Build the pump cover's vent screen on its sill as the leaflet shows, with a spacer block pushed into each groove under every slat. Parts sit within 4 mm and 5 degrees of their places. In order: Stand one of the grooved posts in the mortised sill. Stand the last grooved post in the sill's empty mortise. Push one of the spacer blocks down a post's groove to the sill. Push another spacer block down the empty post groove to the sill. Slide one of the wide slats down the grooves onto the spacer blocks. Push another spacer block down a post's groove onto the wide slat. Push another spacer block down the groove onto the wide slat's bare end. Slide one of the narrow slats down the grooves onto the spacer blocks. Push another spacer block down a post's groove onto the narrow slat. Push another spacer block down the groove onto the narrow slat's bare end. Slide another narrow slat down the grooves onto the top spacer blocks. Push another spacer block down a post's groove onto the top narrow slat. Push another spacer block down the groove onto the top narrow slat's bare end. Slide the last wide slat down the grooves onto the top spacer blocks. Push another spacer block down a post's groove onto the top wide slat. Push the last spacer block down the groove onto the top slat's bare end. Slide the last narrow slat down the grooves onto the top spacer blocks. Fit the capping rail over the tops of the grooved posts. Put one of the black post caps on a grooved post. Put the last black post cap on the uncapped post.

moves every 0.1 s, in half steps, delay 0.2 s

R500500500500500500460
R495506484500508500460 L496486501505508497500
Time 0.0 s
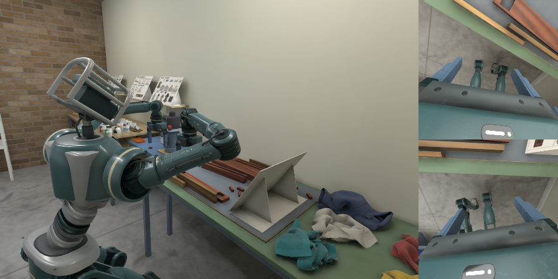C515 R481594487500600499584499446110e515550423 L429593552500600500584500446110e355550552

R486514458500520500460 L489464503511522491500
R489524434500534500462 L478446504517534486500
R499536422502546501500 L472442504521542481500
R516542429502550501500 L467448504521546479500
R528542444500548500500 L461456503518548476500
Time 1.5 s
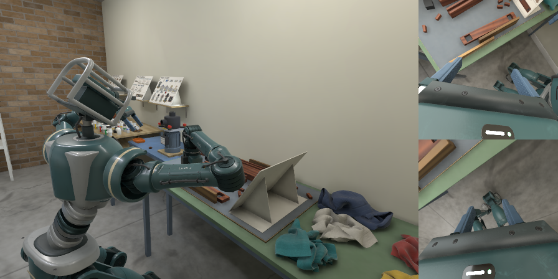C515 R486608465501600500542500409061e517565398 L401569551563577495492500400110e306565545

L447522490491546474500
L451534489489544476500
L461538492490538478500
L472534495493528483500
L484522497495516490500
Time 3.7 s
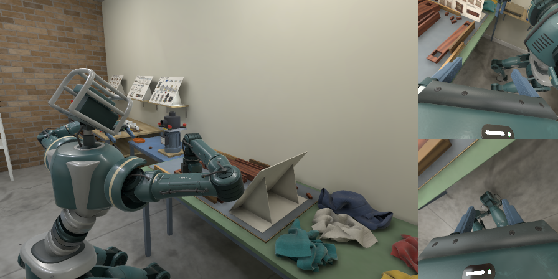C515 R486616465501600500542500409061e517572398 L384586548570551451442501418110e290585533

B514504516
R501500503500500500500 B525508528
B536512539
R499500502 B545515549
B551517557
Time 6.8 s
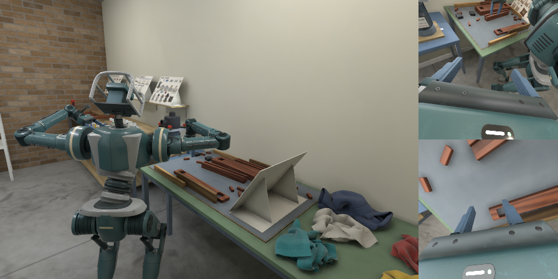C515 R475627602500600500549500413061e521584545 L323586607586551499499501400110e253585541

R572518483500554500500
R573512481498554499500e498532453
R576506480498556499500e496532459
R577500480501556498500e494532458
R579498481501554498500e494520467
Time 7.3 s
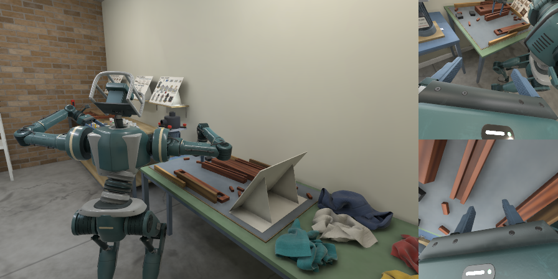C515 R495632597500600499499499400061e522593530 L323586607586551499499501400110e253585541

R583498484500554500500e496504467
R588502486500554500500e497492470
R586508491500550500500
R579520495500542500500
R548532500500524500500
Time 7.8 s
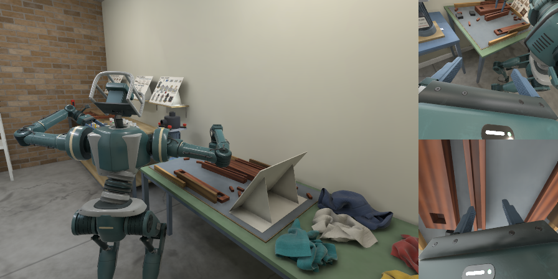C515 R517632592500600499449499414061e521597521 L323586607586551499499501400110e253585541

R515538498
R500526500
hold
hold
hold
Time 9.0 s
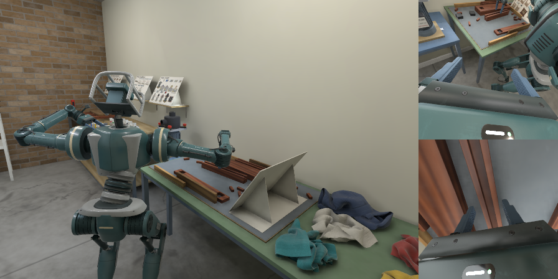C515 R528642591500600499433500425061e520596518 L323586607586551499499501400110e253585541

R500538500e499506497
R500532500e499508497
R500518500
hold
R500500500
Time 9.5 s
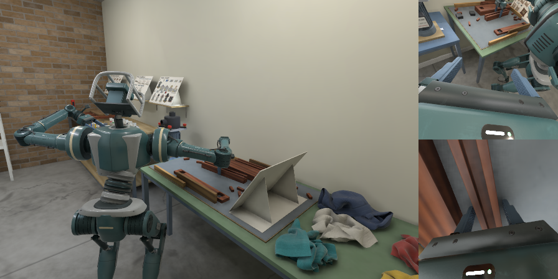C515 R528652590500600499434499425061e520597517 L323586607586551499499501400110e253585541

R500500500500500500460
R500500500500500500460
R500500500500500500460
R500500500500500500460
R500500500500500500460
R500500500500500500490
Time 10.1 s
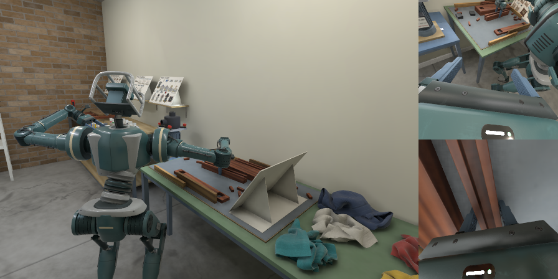C515 R528652590500600499434499425042e520597517 L323586607586551499499501400110e253585541

R500500500500500500490
R500500500500500500490
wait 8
R500474500
R497444503503500503500
R488416513512502514500
R480400525519504527500e500510506
R479392535527506536500
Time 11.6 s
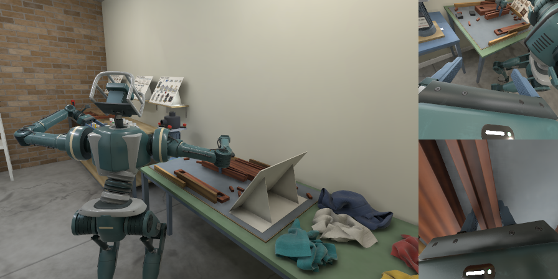C515 R527647591500600500433499425042e520597517 L323586607586551499499501400110e253585541

R481392542531508541500
R484398543532508544500
R488400545534506544500
R493404550537506543500e503504524
R495408555538508541500
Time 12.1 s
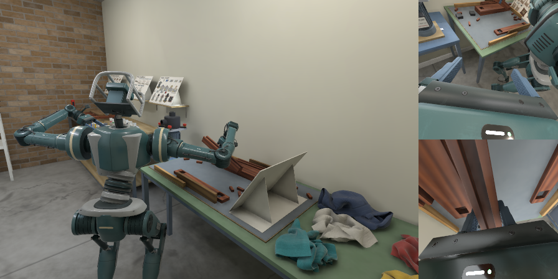C515 R522620600468591525430495429042e520598520 L323586607586551499499501400110e253584541

R497416562536508540500
R501420571536508540500
R506430581538508541500
R510440589538506539500
R513458594537506537500
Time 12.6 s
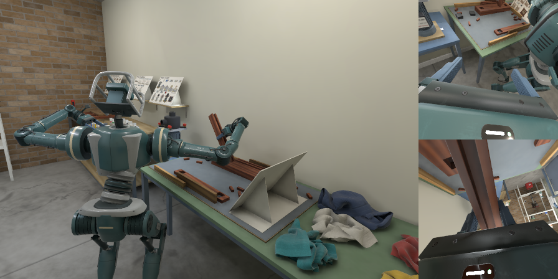C515 R521597616440558555428490431042e521596527 L323586607586551499499501400110e253585541

R512478596534508533500
R510500576524506524500
R507512550516504515500
R503510524508504507500
R500504506
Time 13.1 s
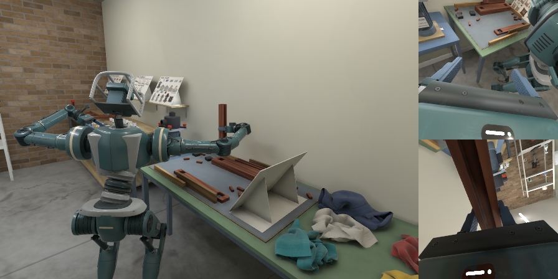C515 R524587639431518570428489432042e522588539 L323586607586551499499501400110e253585541

R498498499
hold
hold
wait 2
R498514499
R497530501
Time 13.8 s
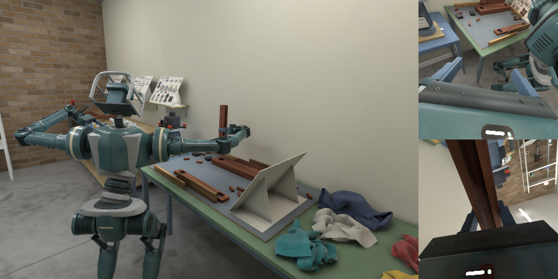C515 R525589643432512572427489433042e522587541 L323586607586551499499501400110e253585541

R499536502
R500532500501498498500
R498528499
R497524501500500500500
R500512508
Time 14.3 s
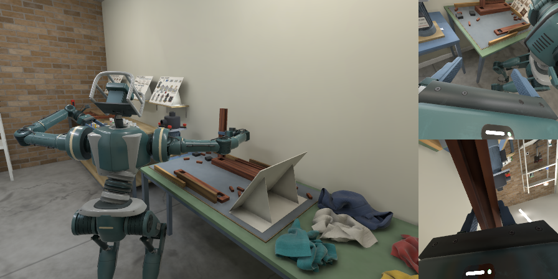C515 R525596644432512572427490432042e522588541 L323586607586551499499501400110e253585541

R501502511
R498498499506500500500
R499498483515500500500
R499498475519500500500
R499500475517500499500
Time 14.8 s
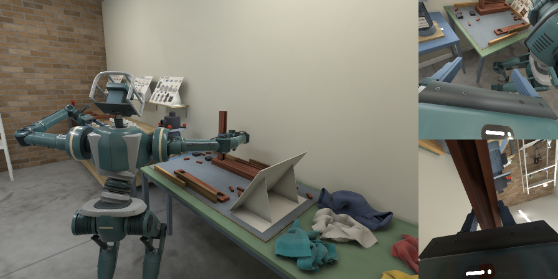C515 R524600645431511572427491432042e522587542 L323586607586551499499501400110e253585541

R500506479513500498500
R500510485509500499500
R500508494504500499500
hold
hold
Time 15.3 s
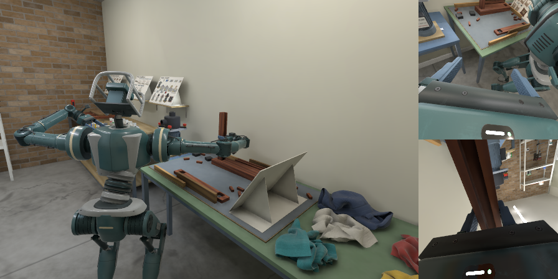C515 R524601639432502573427500432042e522590536 L323586607586551499499501400110e253585541

R501508498
R501520498
R501526498
R500522500
hold
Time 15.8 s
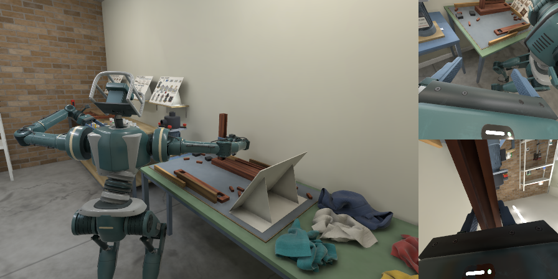C515 R524604639432501573427500432042e522590537 L323586607586551499499501400110e253585541

R500504500
hold
hold
R500500500500500500500
hold
hold
hold
R500498500
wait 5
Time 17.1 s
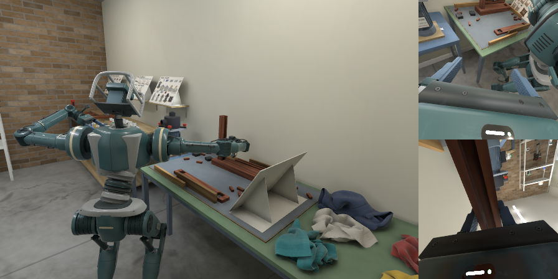C515 R524606639432501573427500432042e522590537 L323586607586551499499501400110e253585541

hold
hold
R500500500500500500518
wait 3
R501502498
R516502482
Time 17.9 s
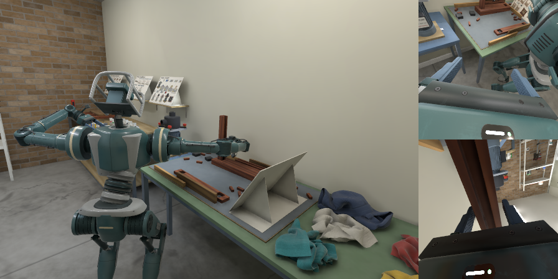C515 R524606639432501573427500432060e522590537 L323586607586551499499501400110e253585541

R533504462
R548504446
R554504433499500497500
R554510420494504494500
R552518414488510490489
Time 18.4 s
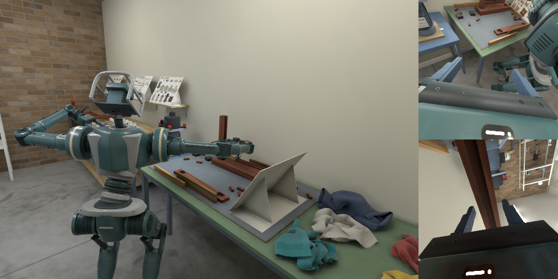C515 R532607630432501573427500432060e522591534 L323586607586551499499501400110e253585541

R551524411482514484500
R549528410477516480500
R549532409472520481500
R550532407471522480500e481496427
R552532407469522480500
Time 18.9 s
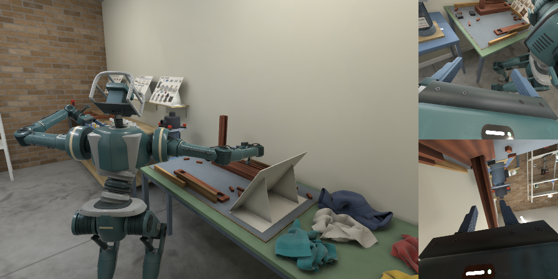C515 R546613606442522579419500441049e520594518 L323586607586551499499501400110e253585541

R551532409468522482500
R549530410467522484500
R545528416467520485500
R536522432473516487500
R526514451481512492500
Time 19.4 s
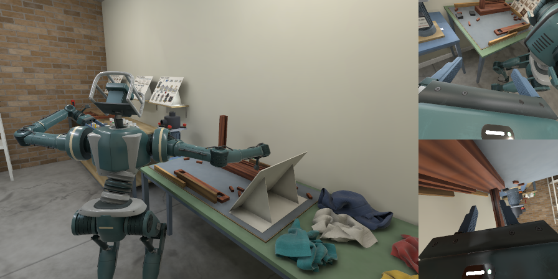C515 R559621580465553577409500459049e515590501 L323586607586551499499501400110e253585541

R514508475490506497500
R504504493496502499500
hold
R500500500
hold
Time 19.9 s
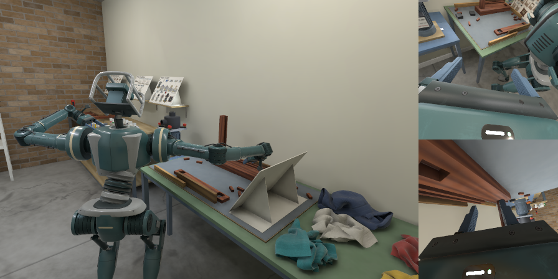C515 R564624572474564572406500466049e513585497 L323586607586551499499501400110e253585541

B497498506
B490494516
B482490529
B474486540
B468481550
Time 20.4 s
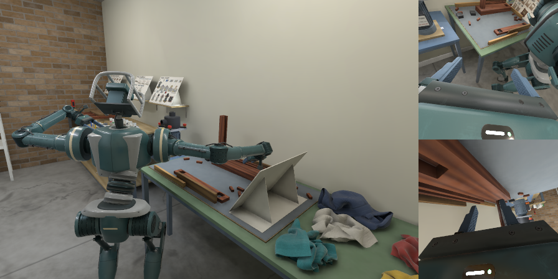C515 R564624575472564571407500463049e514585498 L322586602586551502502501400110e254585537

B463477560
B458474568
B455473572
B453472576
B453471577
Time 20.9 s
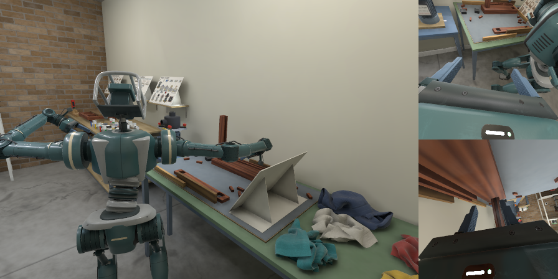C515 R561624593457564563417500444049e528585506 L319586568583551520523501403110e265585493

B454471576
B456472573
B458474569
B462477562
B468480553
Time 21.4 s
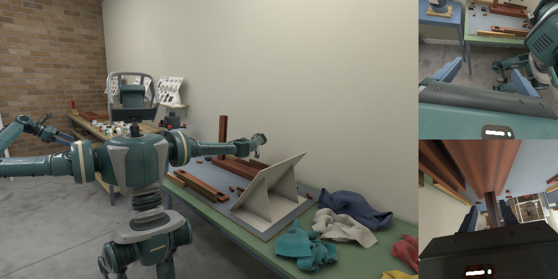C515 R552624615441564549436500423049e544585523 L326586523574551543550501413110e296585436

B474484542
B481489531
B488494519
hold
hold
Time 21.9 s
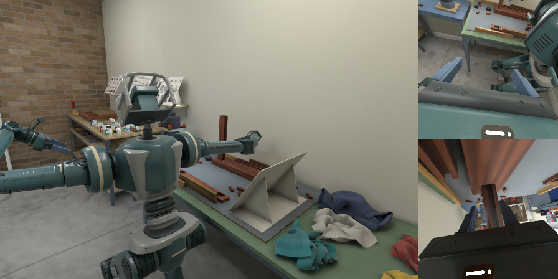C515 R543624627433564538450500413049e552585536 L336586499566551555563501423110e324585405

hold
hold
hold
R524504489495504494500
R551510476492508487500
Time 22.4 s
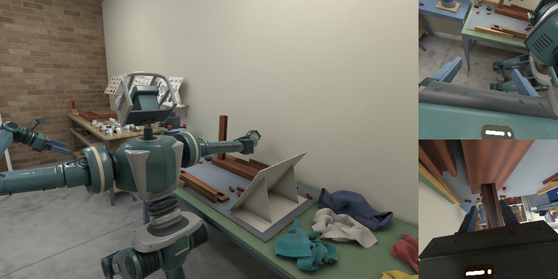C515 R543624627433564538450500413049e552585537 L336586498566551555564501423110e326585403

R576514465488514479500
R588518460485518474500
R593518458481520473500
R595518456477522472500
R593518456477520472500
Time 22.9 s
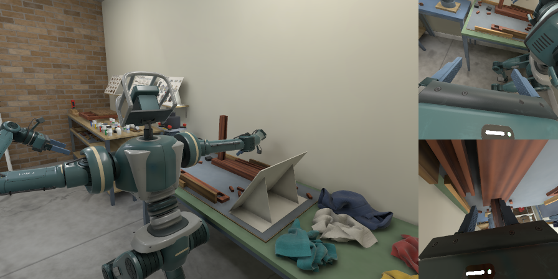C515 R560627619449578537441500419049e553580534 L336586498566551555564501423110e326585403

R591518455479520474500
R585516457479518479500
R574516464483514482500
R543524482
R514530496497502497500
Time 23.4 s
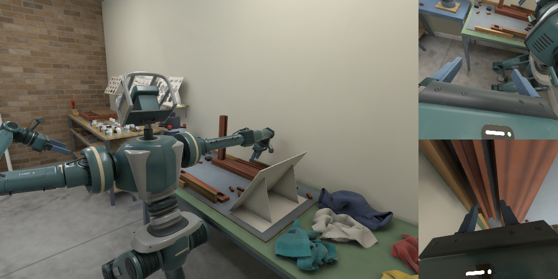C515 R584631607475593527427500431049e552574534 L336586498566551555564501423110e326585403

R499520502
hold
hold
R500500500
hold
hold
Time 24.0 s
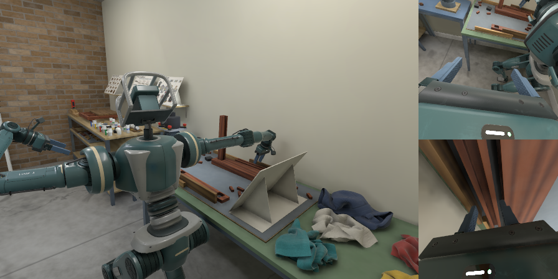C515 R587635606478594525426500433049e551575536 L336586498566551555564501423110e326585403

hold
hold
hold
R497500501
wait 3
R497522503
R494542505498500499500
R491552508
R493550508
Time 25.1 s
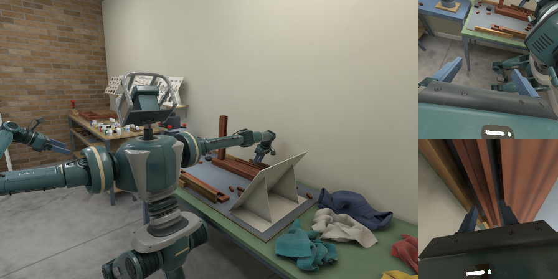C515 R587637606478594525426500433049e551576536 L336586498566551555564501423110e326585403

R493546508
R494538506
R497522503
hold
hold
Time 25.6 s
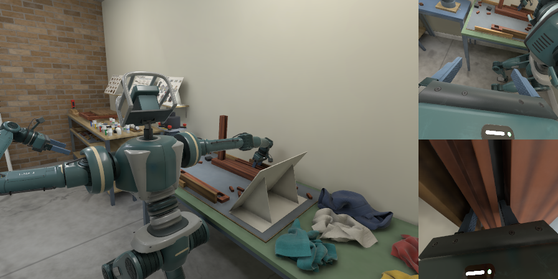C515 R585650609478594524426500433049e552581539 L336586498566551555564501423110e326585403

R500500500500500500460
R500500500500500500460
R500500500500500500460
R500500500500500500490
R500500500500500500490
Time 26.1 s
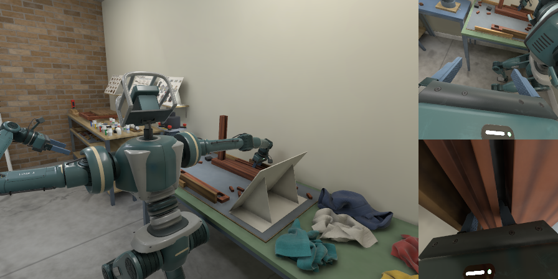C515 R585651609478595524426500433042e552581539 L336586498566551555564501423110e326585403

R500500500500500500490
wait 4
R500474500
R498446499
R496416499
R497400495499500497500
R503398482489500488500e491442489
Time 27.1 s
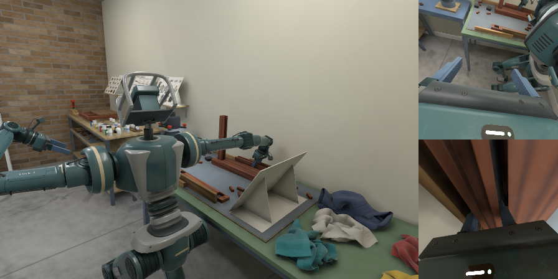C515 R585643609478595524426500433042e552579538 L336586498566552555564501423110e326585403

R512404468476498478500
R519416458465496472500
R524430451460496469500
R529438446458498466500
R530440442458498466500
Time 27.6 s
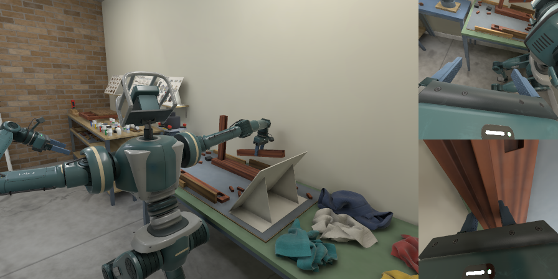C515 R588618601496600503427499432042e548562538 L336586498566552555564501423110e326585403

R529442442458498468500
R526444443458496468500
R524440444458496466500
R519436445459496464500
R510432447459496464500
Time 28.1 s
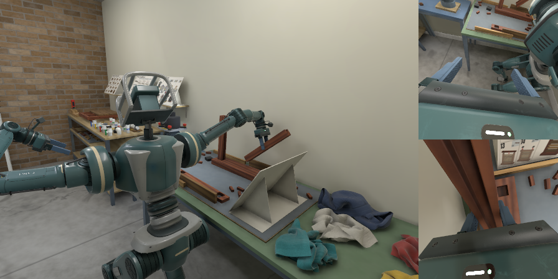C515 R595603586527589464428494431042e540549544 L336586498566552555564501423110e326585403

R502430446458498466500
R492442445460498467500
R488462446463498470500
R492494460472498477500
R498518479480498483500
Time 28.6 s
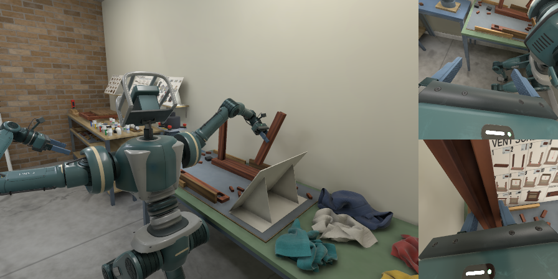C515 R596586572553556437428491432042e529536546 L336586498566552555564501423110e326585403

R500520492
R501506498496500499500
hold
hold
hold
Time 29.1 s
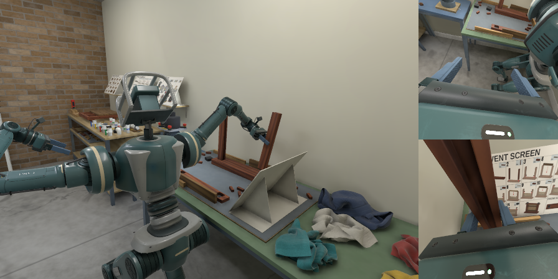C515 R595588568559542431427490432042e526535548 L336586498566551555564501423110e326585403

R498498499
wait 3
R500512500501500498500e509508499
R497528501
R497534501498500499500
R498530499
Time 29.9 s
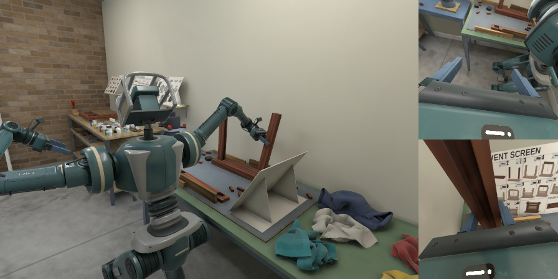C515 R595591568559542431427490432042e527535548 L336586498566551555564501423110e326585403

R498528499
R500522500
R508510500
R513502500501500498500
R500498500500500492500
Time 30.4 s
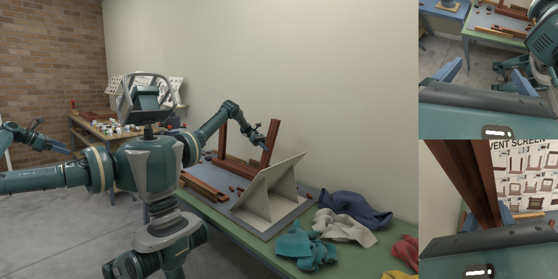C515 R595599568559542431427490432042e529539550 L336586498566551555564501423110e326585403

R484498499498500485500
R475498501499500483500
R475500501501500484500
R481506500500500487500
R485510502499500491500
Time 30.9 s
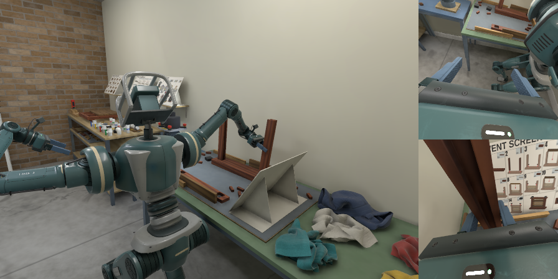C515 R594599568563536431427496432042e528538552 L336586498566551555564501423110e326585403

hold
hold
hold
hold
R498510499
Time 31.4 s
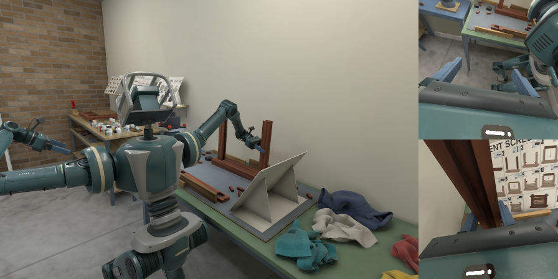C515 R591601568565531431427501432042e527538554 L336586498566551555564501423110e326585403

R498520499
R498524499
R498520499
R498512499
hold
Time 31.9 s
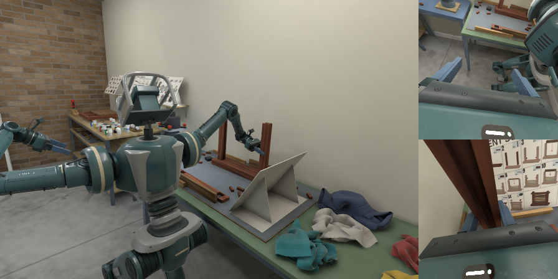C515 R591605568565531431427501432042e527540555 L336586498566551555564501423110e326585403

hold
R498502499499500502518
hold
hold
hold
hold
